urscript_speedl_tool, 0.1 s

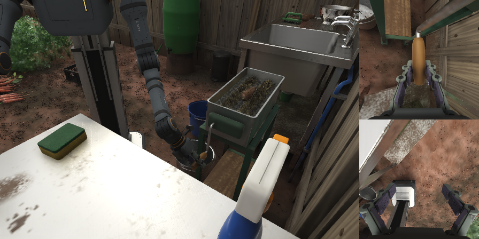R -574 408 344, 0 100 0, -99 0 -16, 106. L 84 660 580, 56 83 -1, 71 -48 -51, 29. Camera 1280, 1 60 80, 100 -1 0

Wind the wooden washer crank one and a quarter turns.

speedl(in_tool([0.003, -0.004, 0.001, 0.00, 0.00, 0.00]), a=5) # right
rq_move(0) # right
speedl(in_tool([0.054, -0.125, -0.155, 0.04, -0.06, -0.10]), a=5) # left
rq_move(193) # left
